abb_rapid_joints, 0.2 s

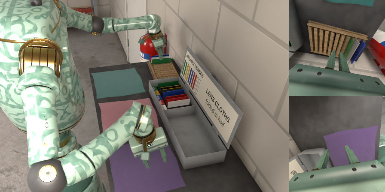R joints -8 63 0 129 85 -103 -23, 351 -381 123, 26 -1 -96, -96 1 -26, 50. L joints 51 37 -39 71 79 -99 44, 586 347 99, 25 -3 -97, 5 100 -1, 12. Torso joints 415. Base. Camera 160 -998 861, 19 78 -59, 97 -24 0
T_ROB_R: MoveAbsJ [-7.7,62.8,0.4,129.0,84.8,-102.9,-23.0], vmax, fine, tool0;
T_ROB_R: g_MoveTo 49.8;
T_ROB_L: MoveAbsJ [51.0,36.9,-39.2,71.3,79.3,-98.9,44.2], vmax, fine, tool0;
T_ROB_L: g_MoveTo 12.1;
Set_torso [414.8];
Set_base [0.0,0.0,0.0];

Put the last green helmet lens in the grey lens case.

T_ROB_R: MoveAbsJ [-7.7,62.8,0.4,128.9,84.8,-102.9,-23.1], vmax, fine, tool0;
T_ROB_L: MoveAbsJ [51.3,38.4,-37.7,66.8,79.6,-96.4,37.8], vmax, fine, tool0;
